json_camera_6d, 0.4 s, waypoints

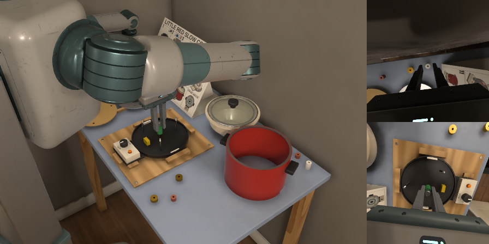R -90 16 1365, 2 77 63, -82 38 -44, 19. L -251 -259 1724, -6 69 72, 82 -38 43, 33. Base. Camera 961, -2 -77 -64
{"right": {"position": [-0.090, 0.016, 1.365], "rotation": [0.576, 0.511, -0.638, -0.817, 0.377, -0.436], "gripper": 0.019}, "left": {"position": [-0.251, -0.259, 1.724], "rotation": [-0.573, -0.616, 0.540, 0.817, -0.379, 0.434], "gripper": 0.033}, "base": [0.000, 0.000, 0.000]}

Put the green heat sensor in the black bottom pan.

{"right": {"position": [-0.090, 0.025, 1.372], "rotation": [0.576, 0.511, -0.638, -0.817, 0.378, -0.435], "gripper": 0.000}, "left": {"position": [-0.251, -0.258, 1.725], "rotation": [-0.573, -0.617, 0.540, 0.817, -0.379, 0.434], "gripper": 0.033}, "base": [0.000, 0.000, 0.000]}
